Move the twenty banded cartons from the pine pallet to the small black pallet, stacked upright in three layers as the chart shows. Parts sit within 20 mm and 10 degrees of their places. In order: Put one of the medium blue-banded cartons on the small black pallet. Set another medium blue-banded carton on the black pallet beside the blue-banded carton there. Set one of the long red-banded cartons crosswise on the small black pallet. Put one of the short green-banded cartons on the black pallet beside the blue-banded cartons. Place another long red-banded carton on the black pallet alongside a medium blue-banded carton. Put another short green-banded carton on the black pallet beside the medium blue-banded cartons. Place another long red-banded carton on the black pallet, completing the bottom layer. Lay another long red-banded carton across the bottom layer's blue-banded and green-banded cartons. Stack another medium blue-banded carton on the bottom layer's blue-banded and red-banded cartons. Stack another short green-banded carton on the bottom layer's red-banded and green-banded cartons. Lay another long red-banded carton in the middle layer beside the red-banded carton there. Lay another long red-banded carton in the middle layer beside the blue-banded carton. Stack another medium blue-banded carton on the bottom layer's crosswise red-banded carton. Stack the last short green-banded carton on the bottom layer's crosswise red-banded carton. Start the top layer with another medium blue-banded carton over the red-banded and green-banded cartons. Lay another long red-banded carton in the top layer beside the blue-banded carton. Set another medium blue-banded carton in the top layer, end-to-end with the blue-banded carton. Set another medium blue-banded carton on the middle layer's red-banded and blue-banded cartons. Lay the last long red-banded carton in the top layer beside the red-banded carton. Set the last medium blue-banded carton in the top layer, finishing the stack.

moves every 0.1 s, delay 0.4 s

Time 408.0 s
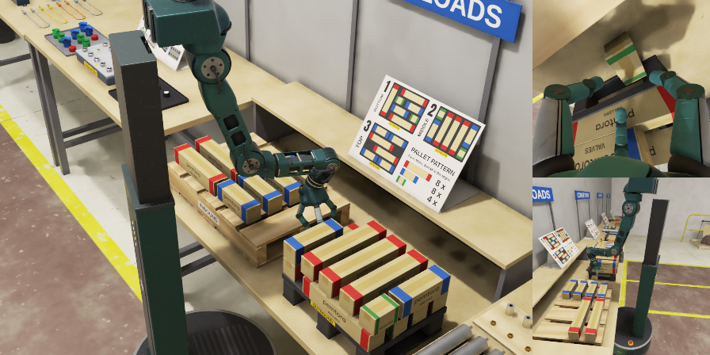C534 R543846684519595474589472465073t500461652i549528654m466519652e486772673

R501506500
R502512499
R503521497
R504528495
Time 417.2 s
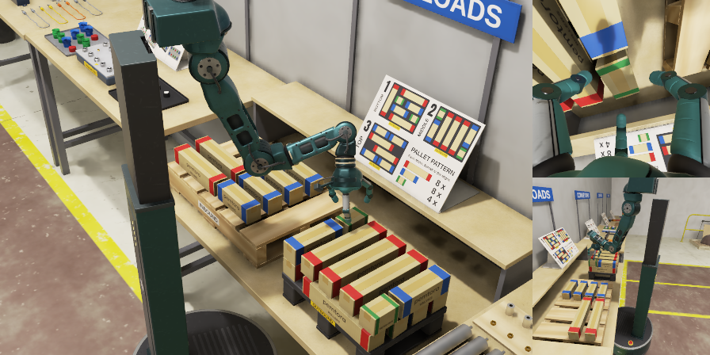C534 R563813671516598514515484598094t500444653i547527653m453527653e494769670

R470507533495482503500
R467509535497481503500
R464510537498481503500
R462510538498481502500
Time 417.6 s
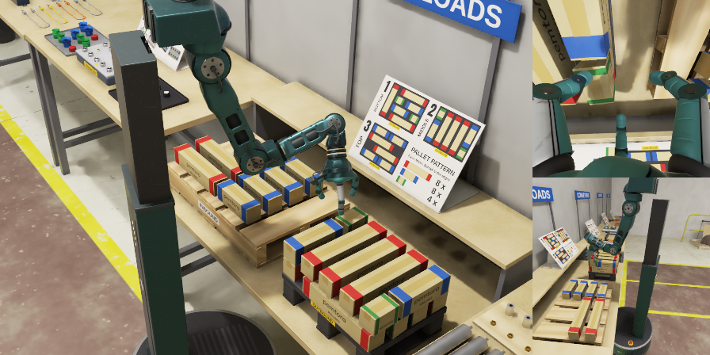C534 R555814681507600506490495599093t500444653i547527653m453527653e489771674

R461510539499481501500
R461510539500481501500
R461510539500482501500
R460510539500482502500
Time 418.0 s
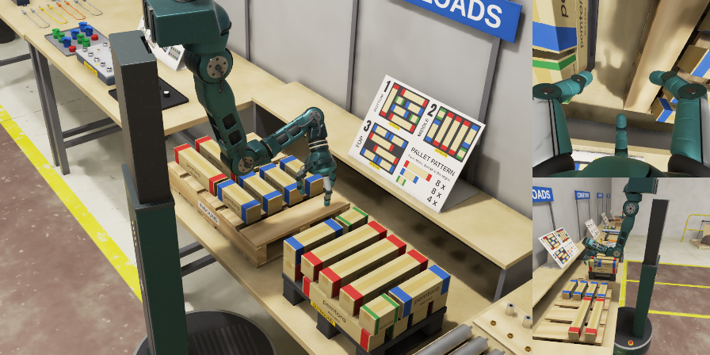C534 R540817696503600502464499593093t500445653i548527653m453527653e480773676

R460511538500482502500
R460511538500482501500
R460511537500482501500
R462511535501481501500
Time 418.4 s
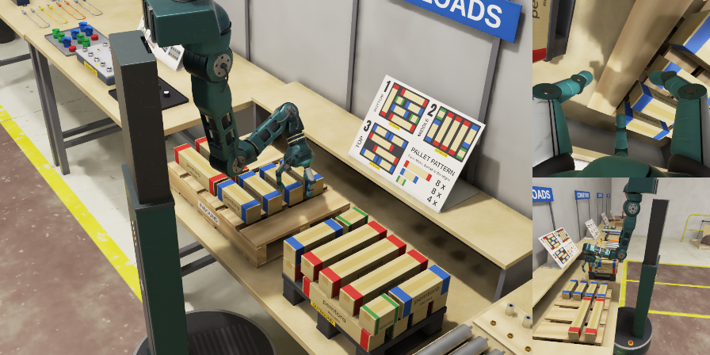C534 R524822712502600500441501580093t500445653i548527653m453527653e472774676

R466512532501482501500
R473512525501484501500
R480511518501487501500
R488509511501491501500
